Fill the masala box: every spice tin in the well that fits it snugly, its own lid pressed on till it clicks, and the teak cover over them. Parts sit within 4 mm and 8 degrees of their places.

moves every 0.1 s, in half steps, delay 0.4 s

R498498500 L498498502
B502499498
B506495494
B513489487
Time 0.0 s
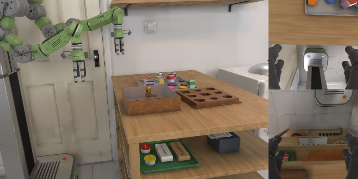C516 R417558536500600500483500599126t518426647i518574647m482574647r482426647e345523538 L466534625500600500517500401126t518574647i518426647m482426647r482574647e390487631

R502502498 B520483481
L505502492 B526478475
B531474469
B536469463
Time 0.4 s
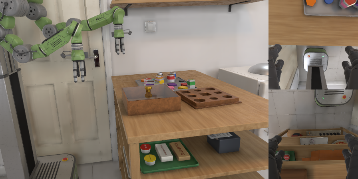C516 R418558534500600500484500599126t518426647i518574647m482574647r482426647e346523537 L467534623500600500516500401126t518574647i518426647m482426647r482574647e392487629

B541465459
B545461455
B548458452
B550455449
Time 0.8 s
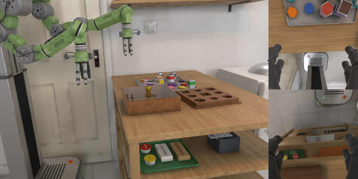C516 R427558518500600500492500600126t518426647i518574647m482574647r482426647e354523528 L484534602500600500508500400126t518574647i518426647m482426647r482574647e407487617

B552454447
B553453445
B553452445
B553452445
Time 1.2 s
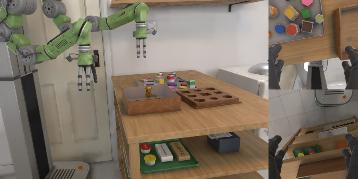C516 R437558493500600500504500600126t518426647i518574647m482574647r482426647e367523509 L503534570500600500496500400126t518574647i518426647m482426647r482574647e431487591

B552454447
B551456449
B548458452
B544461455
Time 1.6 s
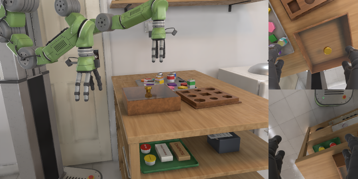C516 R447558452500600500522500597126t518426647i518574647m482574647r482426647e380523485 L526534515500600500478500402126t518574647i518426647m482426647r482574647e456487554

B541464458
B536469463
B531474469
B526478474
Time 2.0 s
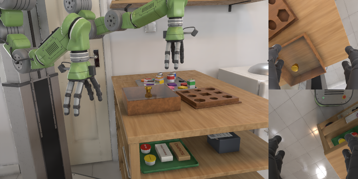C516 R450558418500600500537500593126t518426647i518574647m482574647r482426647e388523460 L537534468500600500464500407126t518574647i518426647m482426647r482574647e473487517

B520483480
B513489487
B507495494
hold
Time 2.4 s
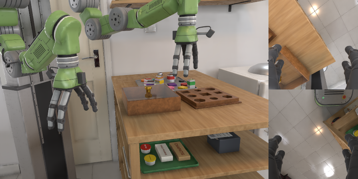C516 R448558394500600501546500589126t518426647i518574647m482574647r482426647e391523441 L540534435500600500454500411126t518574647i518426647m482426647r482574647e483487488

hold
hold
hold
hold
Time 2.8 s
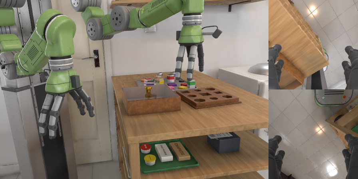C516 R447558386500600501549500587126t518426647i518574647m482574647r482426647e392523434 L541534424500600500451500413126t518574647i518426647m482426647r482574647e485487477

hold
hold
hold
hold
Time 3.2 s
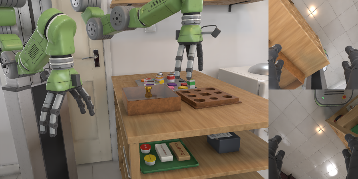C516 R447558387500600500549500587126t518426647i518574647m482574647r482426647e392523434 L541534425500600500451500413126t518574647i518426647m482426647r482574647e486487477

E503500
E519501
E547503
E581506
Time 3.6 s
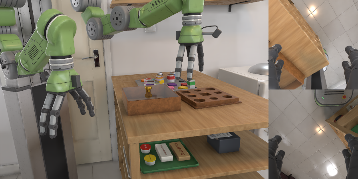C516 R447558386500600500549500587126t518426647i518574647m482574647r482426647e392523433 L541534424500600500451500413126t518574647i518426647m482426647r482574647e486487477

E611509
E632510
E641511
E637510
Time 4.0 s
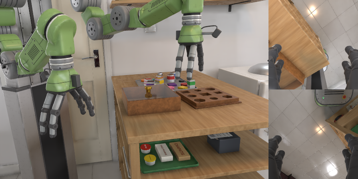C516 R447558386500600500549500587126t518426647i518574647m482574647r482426647e392523433 L541534425500600500451500413126t518574647i518426647m482426647r482574647e486487477

E619509
E589506
E552504
hold
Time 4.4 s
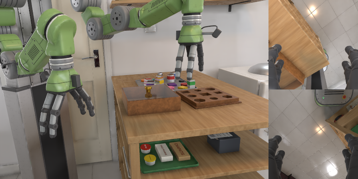C516 R447558386500600500549500587126t518426647i518574647m482574647r482426647e392523433 L541534425500600500451500413126t518574647i518426647m482426647r482574647e486487477

hold
hold
hold
hold
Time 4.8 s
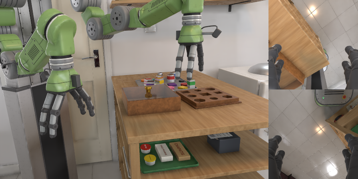C516 R447558386500600500549500587126t518426647i518574647m482574647r482426647e392523433 L541534425500600500451500413126t518574647i518426647m482426647r482574647e486487477

hold
R510498494
R521498484e523494480
R531500477e529488476 Le503500499
R536500473
R538498472
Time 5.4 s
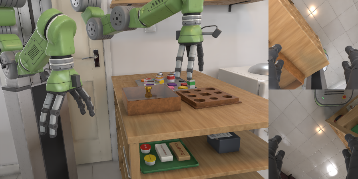C516 R447558386500600500549500587126t518426647i518574647m482574647r482426647e392523433 L541534425500600500451500413126t518574647i518426647m482426647r482574647e486487477

R537496474
R531498477498498499500
R525498481
R513498491
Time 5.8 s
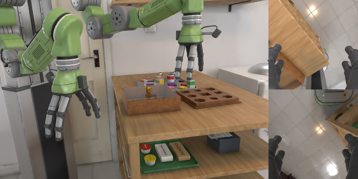C516 R453558382499600501549500587126t518426647i518574647m482574647r482426647e398521429 L541534425500600500451500413126t518574647i518426647m482426647r482574647e486487477

hold
R499498502
hold
hold
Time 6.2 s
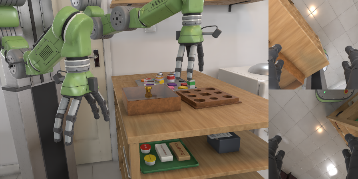C516 R461558376499600500548500588126t518426647i518574647m482574647r482426647e405520423 L541534425500600500451500413126t518574647i518426647m482426647r482574647e486487477

L501500503501500498500
L506502505502498496500
L513506511504498491500
L519508516508496488500
L524512519511494483500
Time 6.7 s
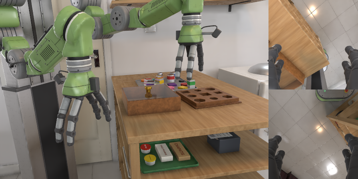C516 R461558376500600500548500588126t518426647i518574647m482574647r482426647e405521423 L541534425500600500451500413126t518574647i518426647m482426647r482574647e486487477

L534514521513494478500
L541514525514494471500
L549510528516492468500
L553508533518492462500
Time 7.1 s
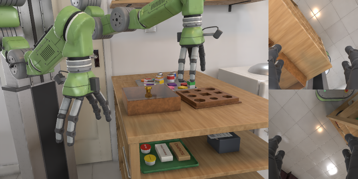C516 R461558376500600500548500588126t518426647i518574647m482574647r482426647e405521423 L544535426505600504453506412126t518574647i518426647m482426647r482574647e485488477

L558500531518494458500e488520497
L559494529519496452500e486522497
L561484525519496447500
L562472519519500443500
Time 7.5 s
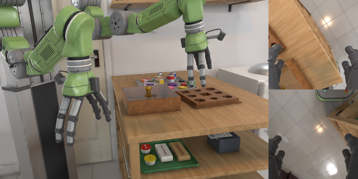C516 R461558376500600500548500588126t518426647i518574647m482574647r482426647e405521423 L553539431524596515460523411126t518574647i518426647m482426647r482574647e484492476

L559462511519504438500
L554452499518510435500
L545442484516516435500
L532436467517524433500
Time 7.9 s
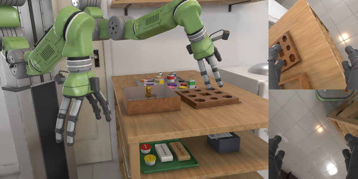C516 R461558376500600500548500588126t518426647i518574647m482574647r482426647e405521423 L567537438553580529476546415126t518574647i518426647m482426647r482574647e482497476

L516432448517532433500
L497434429516540435500
L476440408517548437500
L457454392520554445500
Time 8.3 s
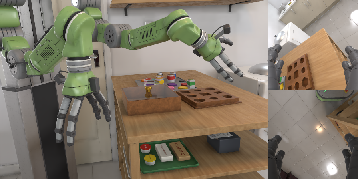C516 R461558376500600500548500588126t518426647i518574647m482574647r482426647e405521423 L580526437583545533496563423126t518574647i518426647m482426647r482574647e478504475

L442474385522560455500
L434496383524562465500e480530519
L432520389527562476500e484524519
L438536403528562489500e490518520
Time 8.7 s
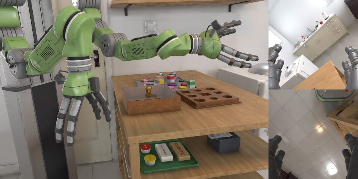C516 R461558376500600500548500588126t518426647i518574647m482574647r482426647e405521423 L581511422600498510508571430126t518574647i518426647m482426647r482574647e472514477

L453548424527558500500e498512521
L469552445525552508500
L482552464525548517500
L494544486522544524500
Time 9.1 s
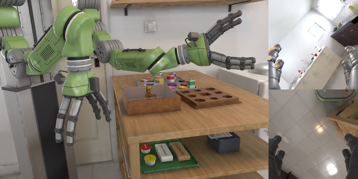C516 R461558376500600500548500588126t518426647i518574647m482574647r482426647e405520423 L568509395591476465500581442126t518574647i518426647m482426647r482574647e467520480

L502528505516540526500
L509518527514538527500
L519508552513534528500
L532500580511528528500
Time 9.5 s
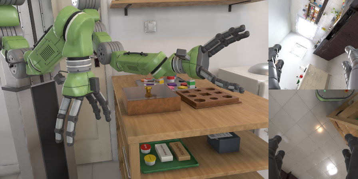C516 R461558376500600500548500588126t518426647i518574647m482574647r482426647e405520423 L561521381572490431476590462126t518574647i518426647m482426647r482574647e467521485

L547496614510520529500
L564498656512512530500
L580504701516500532500e536486571
L581510735518488536500e530490579
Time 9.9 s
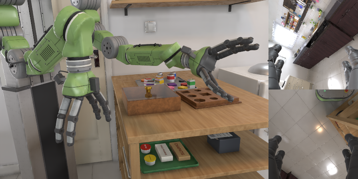C516 R461558376500600500548500588126t518426647i518574647m482574647r482426647e405520423 L562526385550510414452586482126t518574647i518426647m482426647r482574647e473515491

L569516756520478536500
L548518766522472537500e513486582
Re503502499 L523522772525468541500e507488581
L498522773524464543500
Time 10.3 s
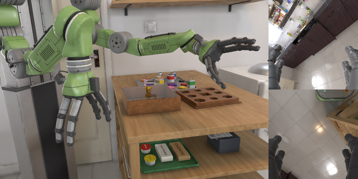C516 R461558376500600500548500588126t518426647i518574647m482574647r482426647e405520423 L574528416539528412433574494126t518574647i518426647m482426647r482574647e480511503

L474522772524460543500e490488575
L450520767524456543500e486492571
Re503502499 L431508760523450544500e481486566
Re503504499 L415490748519442543500e478478563
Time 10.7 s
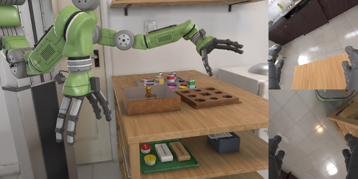C516 R461558376500600500548500588126t518426647i518574647m482574647r482426647e405520423 L585533471542552426416554489126t518574647i518426647m482426647r482574647e482509521

L412472722514434540500e480478555
Re503504499 L420456683508432533500e483476545
L434442644504434524500e491476538
L446438616501436516500e494478530
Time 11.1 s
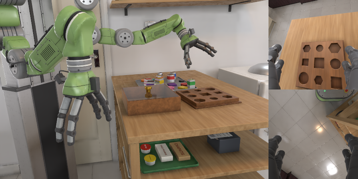C516 R461558376500600500548500588126t518426647i518574647m482574647r482426647e405521423 L576538528542575449410529468126t518574647i518426647m482426647r482574647e478507536

Re501502498 L456436594499440511500e492476525
L461432579498444508500e494474522
L465436567497446505500e496478518
L467438558497450501500e497482516
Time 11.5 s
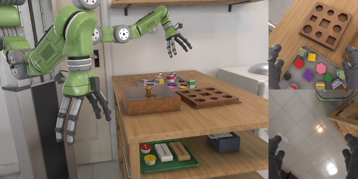C516 R461558376500600500548500588126t518426647i518574647m482574647r482426647e406521422 L560530569541587473430512430126t518574647i518426647m482426647r482574647e474503546

L469442550496454498500e496482513
L473446542496458498500e497484512
L474452534496464498500e497486510
Re500502500 L476458531497468496500e497486510
